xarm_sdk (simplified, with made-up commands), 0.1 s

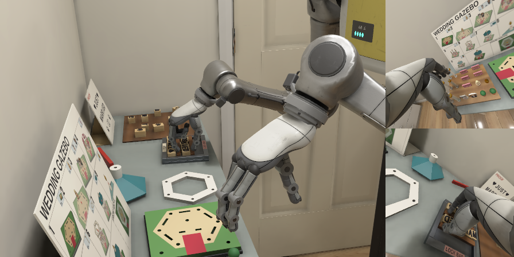R 433 -389 41, 0 -1 -100, 92 -38 0, 17, tips 15 27 134, 17 74 136, 6 47 79, -11 43 70. L 552 200 218, 0 0 -100, -100 0 0, 104, tips 9 10 133, 25 -112 135, 6 -113 135, -11 -113 131. Base. Camera 866 688 596, -36 -84 -39, -91 41 -5
right.set_servo_cartesian([432.5, -388.5, 40.7, 180.0, 0.6, 67.5])
right.set_gripper_position(138)
right.move_thumb(14.7, 27.2, 134.4)
right.move_index(16.7, 73.8, 135.6)
right.move_middle(6.5, 46.8, 78.7)
right.move_ring(-10.7, 43.1, 70.3)
left.set_servo_cartesian([551.6, 200.1, 217.7, 179.9, 0.0, -90.0])
left.set_gripper_position(850)
left.move_thumb(8.8, 9.9, 133.1)
left.move_index(24.9, -112.4, 134.9)
left.move_middle(6.5, -112.6, 135.3)
left.move_ring(-11.3, -113.2, 131.3)
base.move(0.0, 0.0, 0.0)

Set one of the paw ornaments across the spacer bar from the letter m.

right.set_servo_cartesian([433.0, -388.5, 42.8, 179.9, 0.6, 67.5])
right.set_gripper_position(137)
right.move_thumb(14.3, 27.1, 134.4)
right.move_index(16.6, 74.2, 135.6)
right.move_middle(6.3, 47.3, 79.5)
right.move_ring(-10.6, 43.2, 70.7)
left.set_servo_cartesian([551.7, 200.1, 217.7, 179.9, 0.0, -90.0])
